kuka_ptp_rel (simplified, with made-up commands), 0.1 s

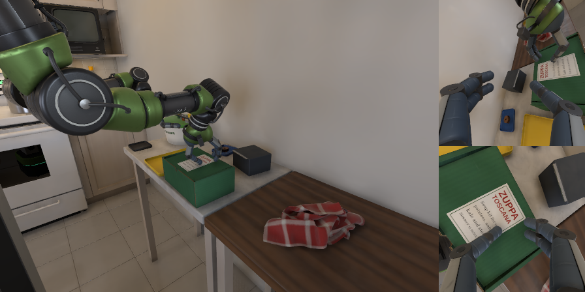R joints -25 12 78 29 -100 32, 502 52 117, 32 28 -91, 94 -23 26, 37, tips 0 -25 145, 12 28 147, -12 29 147. L joints 28 -12 109 43 -103 -40, 467 205 237, 72 -63 -31, -57 -28 -77, 60, tips 0 39 146, 12 -38 147, -12 -38 146. Torso joints 813. Base. Camera 250 -603 436, 39 85 -36, 91 -42 -2

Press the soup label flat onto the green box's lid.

R: PTP_REL {A1 -0.27, A2 -1.39, A3 1.74, A4 0.08, A5 -0.18, A6 0.41}
R: GRIP(44.2)
L: GRIP(60.5)
